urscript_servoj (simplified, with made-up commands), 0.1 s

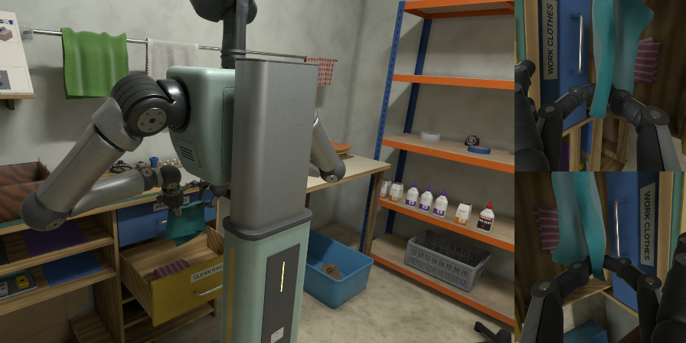R joints -13 46 -23 136 -34 -53 83, 403 -138 764, 55 33 -77, 81 -1 58, 0, tips 0 -11 144, 23 88 140, 0 7 145, -23 88 141. L joints 28 37 -75 128 -18 -69 96, 398 -20 762, 53 -37 -76, -82 1 -57, 1, tips 0 10 144, 23 -77 145, 0 -9 146, -23 -87 141. Torso joints 675. Base. Camera -668 562 1286, 70 -65 -29, -67 -74 6
right: servoj([-0.2244, 0.8005, -0.4056, 2.3752, -0.6012, -0.9298, 1.4425])
right: rq_move(255)
right: set_thumb([0.000, -0.011, 0.144])
right: set_index([0.023, 0.088, 0.140])
right: set_middle([0.000, 0.007, 0.145])
right: set_ring([-0.023, 0.088, 0.141])
left: servoj([0.4906, 0.6441, -1.3118, 2.2403, -0.3127, -1.1969, 1.6726])
left: rq_move(253)
left: set_thumb([0.000, 0.010, 0.144])
left: set_index([0.023, -0.077, 0.145])
left: set_middle([0.000, -0.009, 0.146])
left: set_ring([-0.023, -0.087, 0.141])
set_torso([0.675])
set_base([0.000, 0.000, 0.0000])

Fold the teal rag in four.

right: set_thumb([0.000, -0.005, 0.141])
right: set_index([0.023, 0.088, 0.141])
right: set_middle([0.000, -0.004, 0.140])
right: set_ring([-0.023, 0.089, 0.140])
left: rq_move(255)
left: set_thumb([0.000, 0.004, 0.141])
left: set_middle([0.000, 0.005, 0.140])
left: set_ring([-0.023, -0.088, 0.140])
